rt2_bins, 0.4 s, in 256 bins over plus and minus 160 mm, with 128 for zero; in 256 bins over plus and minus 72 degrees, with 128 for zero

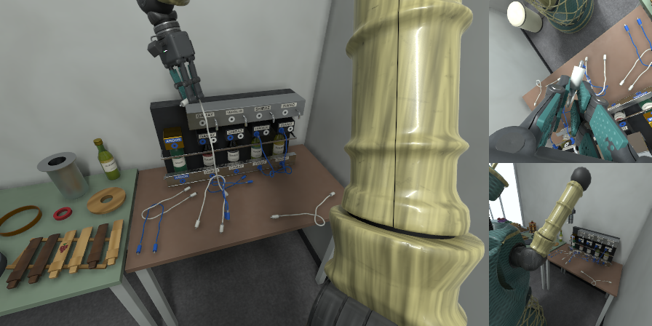R 665 -356 543, -31 -8 -95, 93 17 -32, 13. Base. Head -42 37. Camera 115 -59 762, 59 -54 -60, -67 -74 0

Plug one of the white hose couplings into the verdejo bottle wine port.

0 115 132 124 129 130 140 246 128 128 128 128 128
